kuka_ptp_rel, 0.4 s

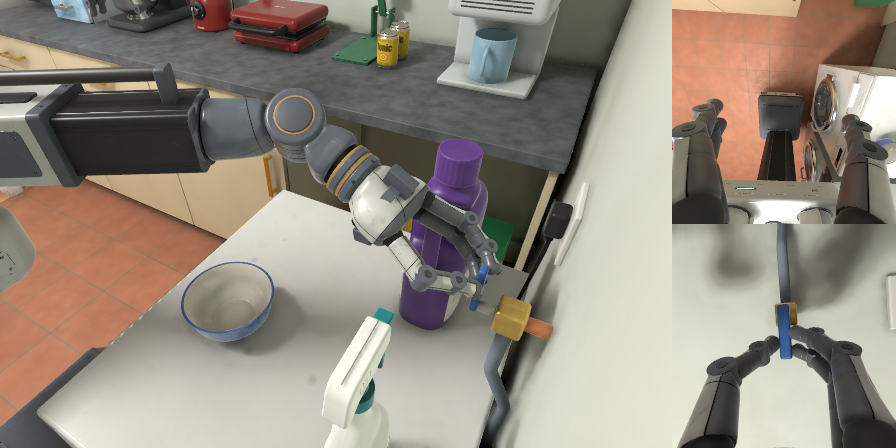R joints 60 91 125 -51 -43 -29, 299 -864 249, -9 -90 -42, 99 -12 3, 10, tips 0 -13 145, 12 14 146, -12 15 146. L joints -19 113 191 0 -113 109, 581 -15 343, 0 0 -100, 0 -100 0, 126, tips 0 75 145, 12 -74 147, -12 -74 147. Torso joints 687. Camera -17 -896 574, 64 40 -65, 50 -86 -3

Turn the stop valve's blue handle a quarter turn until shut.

R: PTP_REL {A1 0.80, A2 -0.19, A3 -3.7, A4 0.30, A5 0.65, A6 14.85}
R: GRIP(0.0)
